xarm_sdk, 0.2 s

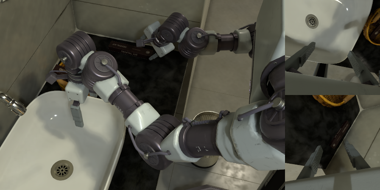R 436 -384 129, 45 -35 -82, 69 -45 57, 64. L 527 -22 196, 0 0 -100, 0 -100 0, 104. Camera 233 509 968, 15 -62 -77, -97 -26 2
right.set_servo_cartesian([436.2, -384.1, 128.9, 145.1, 2.3, 55.3])
right.set_gripper_position(527)
left.set_servo_cartesian([526.8, -21.9, 195.5, -179.9, 0.1, 0.0])
left.set_gripper_position(850)

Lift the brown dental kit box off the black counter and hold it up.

right.set_servo_cartesian([462.3, -407.6, 118.4, 153.2, -7.4, 36.4])
right.set_gripper_position(526)
left.set_servo_cartesian([526.6, -21.7, 195.3, -180.0, 0.0, 0.0])
